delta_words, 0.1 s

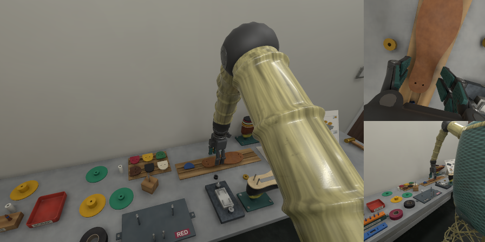R 193 682 678, 0 100 0, 27 0 -96, 72. Base. Camera 737, 0 54 84, 100 0 0

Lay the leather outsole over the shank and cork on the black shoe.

R down 16 tipaway 0 B500500500
